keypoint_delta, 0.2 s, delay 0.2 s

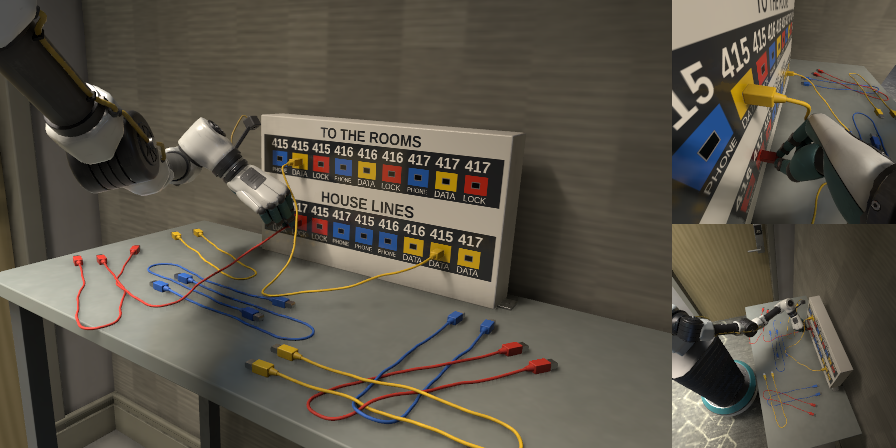R -88 281 1053, 37 84 41, 73 1 -68, 0, tips 14 38 125, 17 54 126, 6 44 67, -10 41 60, -21 40 54. Base. Camera 1219, 1 26 97, 100 -3 0

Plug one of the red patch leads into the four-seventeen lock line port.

R500499500499499500499499500t502504498i501495498m500500503r500500502l500500502 B500500500
